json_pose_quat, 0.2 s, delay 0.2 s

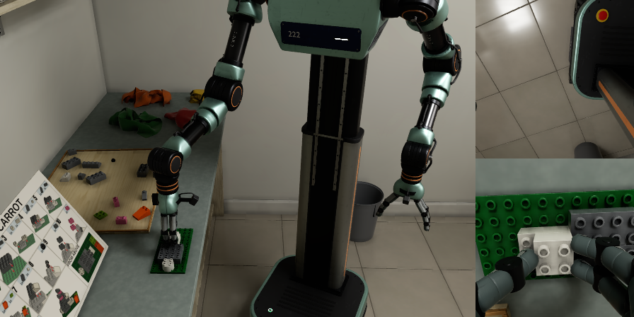R 518 -275 850, 3 2 -100, 90 43 4, 25, tips 0 -22 145, 12 21 146, -12 20 146. L 66 301 787, 0 0 -100, 0 -100 0, 126, tips 0 75 145, 12 -74 147, -12 -74 147. Base. Camera 1365 383 1681, -77 -40 -49, -45 89 -2
{"right": {"position": [0.518, -0.275, 0.850], "rotation": [0.008, 0.532, 0.847, 0.017], "gripper": 0.025, "thumb": [0.000, -0.022, 0.145], "index": [0.012, 0.021, 0.146], "middle": [-0.012, 0.020, 0.146]}, "left": {"position": [0.066, 0.301, 0.787], "rotation": [0.001, 1.000, -0.001, -0.002], "gripper": 0.126, "thumb": [0.000, 0.075, 0.145], "index": [0.012, -0.074, 0.147], "middle": [-0.012, -0.074, 0.147]}, "base": [0.000, 0.000, 0.000]}

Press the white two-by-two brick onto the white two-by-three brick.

{"right": {"gripper": 0.036, "thumb": [0.000, -0.028, 0.145], "index": [0.012, 0.027, 0.146], "middle": [-0.012, 0.026, 0.147]}}
